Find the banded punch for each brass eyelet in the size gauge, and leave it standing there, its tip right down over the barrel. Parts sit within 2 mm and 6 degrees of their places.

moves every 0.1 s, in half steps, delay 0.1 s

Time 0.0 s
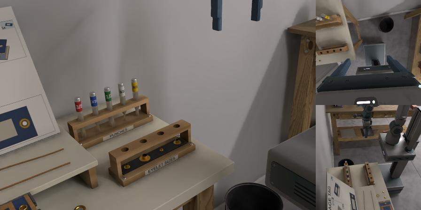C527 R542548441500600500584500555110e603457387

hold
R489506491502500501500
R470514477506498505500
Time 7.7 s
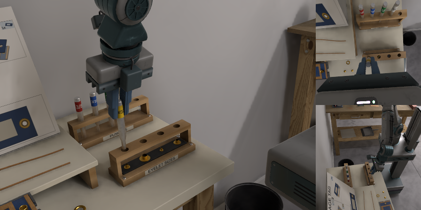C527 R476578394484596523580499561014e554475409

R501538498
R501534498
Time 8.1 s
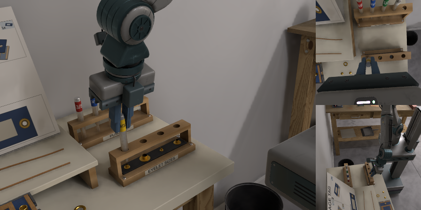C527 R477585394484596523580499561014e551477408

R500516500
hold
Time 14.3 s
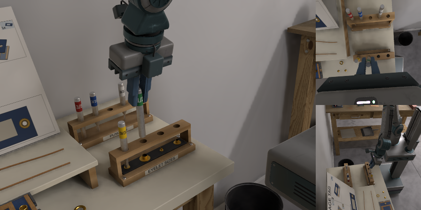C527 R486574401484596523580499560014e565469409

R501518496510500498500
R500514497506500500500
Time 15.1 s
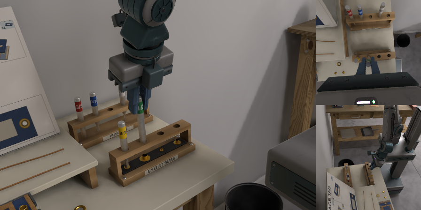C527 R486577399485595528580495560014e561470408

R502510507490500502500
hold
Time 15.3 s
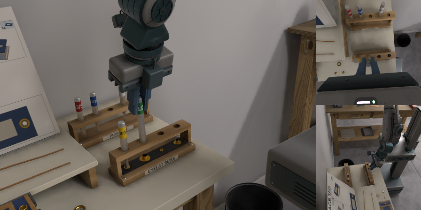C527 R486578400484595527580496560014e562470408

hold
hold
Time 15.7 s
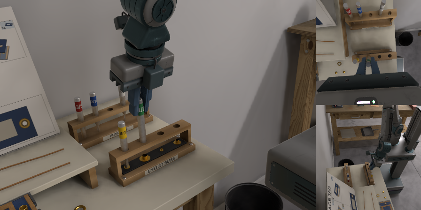C527 R486579400484596524580498560014e562470409

R502520504497500500500
R500528503
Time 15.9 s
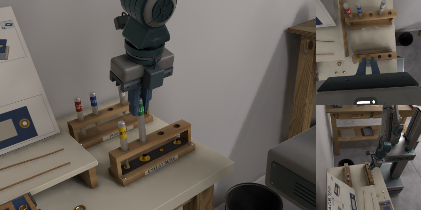C527 R486579400484596524580498560014e562471409

R502526501
R501524498
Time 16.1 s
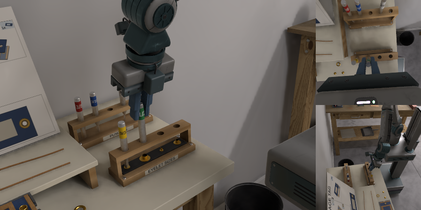C527 R486582401484596523580499560014e561472410

R500520500
R500518500
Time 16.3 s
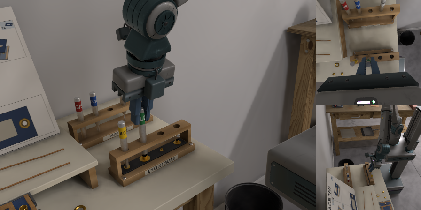C527 R486585401484596523580499560014e558473410

R500514500
R501508498
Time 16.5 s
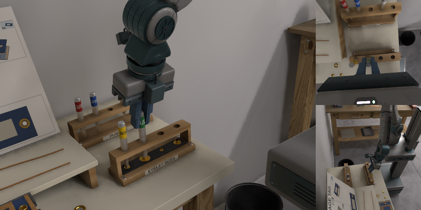C527 R486587401484596523580499560014e558473410

hold
R502500501
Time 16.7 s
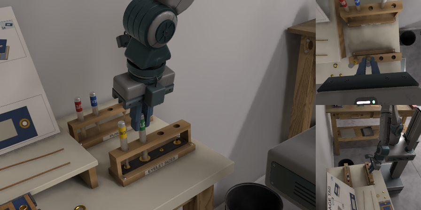C527 R486588401484596523580499560014e557474410

hold
hold
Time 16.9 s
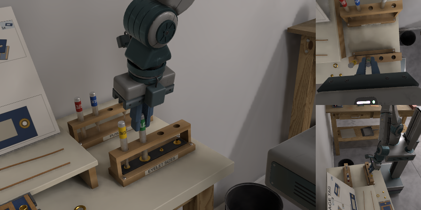C527 R486588401484596523580499560014e557474410

R500500500500500500512
hold
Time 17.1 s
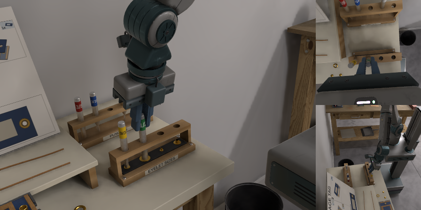C527 R486588401484596523580499560014e557474410

hold
hold
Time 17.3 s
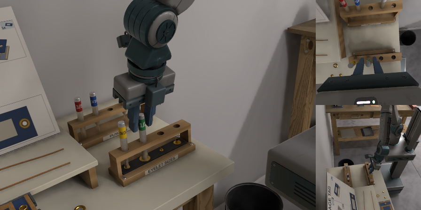C527 R486588401484596523580499560026e557474410

R496492507
R487478518
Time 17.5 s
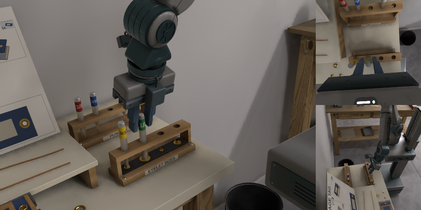C527 R486587401484596523580499560026e557473410

R474464533
R461456545e503506527
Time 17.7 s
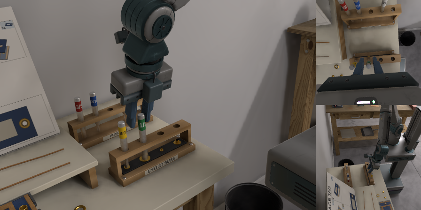C527 R483584404484596523580499560026e558473412

R449468556
R438490562
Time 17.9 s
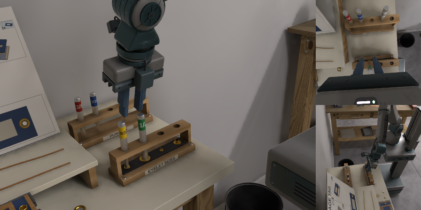C527 R478580409484596523580499560026e558475415

R432508563
R432516563
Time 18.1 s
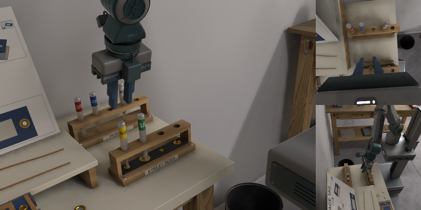C527 R471581415484596523580499560026e554478419

R442518558
R456518547
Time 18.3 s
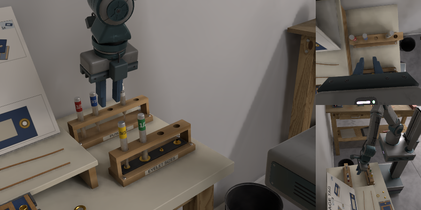C527 R466582420484596523580499560026e552481420

R472512529
R488504514
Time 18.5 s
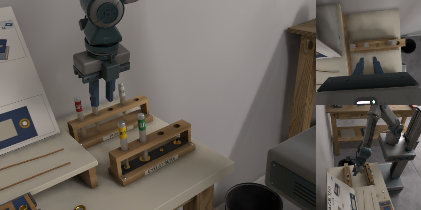C527 R462584424484596522580499560026e548485423

hold
hold
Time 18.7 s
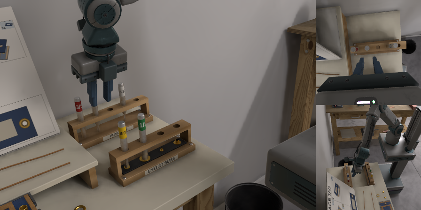C527 R461584425484596523580499560026e547486423

hold
R492506512
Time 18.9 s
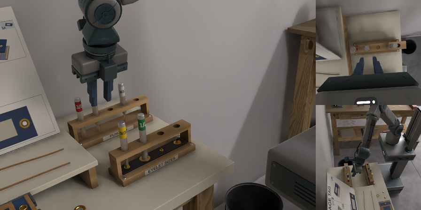C527 R461584425484596523580499560026e547486423

R483512522e487520518
R477518530
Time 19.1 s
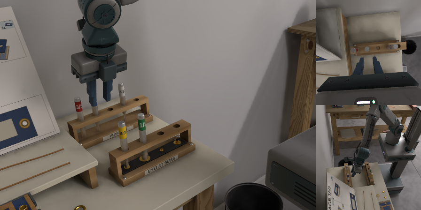C527 R461585427484596523580499560026e547486423

R475518531
R479516527
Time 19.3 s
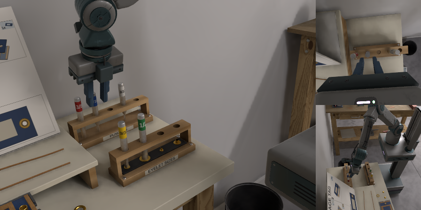C527 R457587430484596523580499560026e544490427

R483514522
R490508515
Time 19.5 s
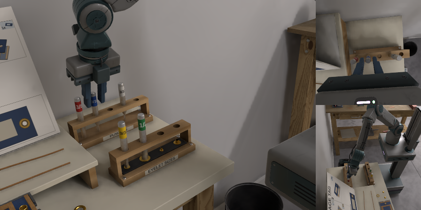C527 R455588433484596523580499560026e543492427

hold
hold
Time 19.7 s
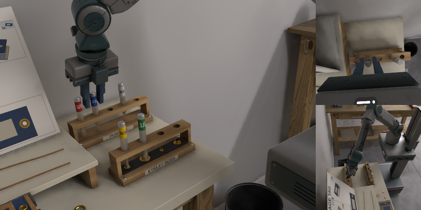C527 R455589434484596523580499560026e542493428

R500498500500500500474
hold
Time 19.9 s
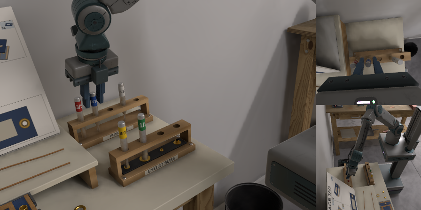C527 R455589434484596523580499560014e542493428

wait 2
R501496498
R501478498
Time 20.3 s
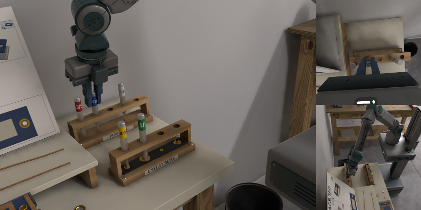C527 R455589434484596523580499560014e542493428

R500458500
R500440500
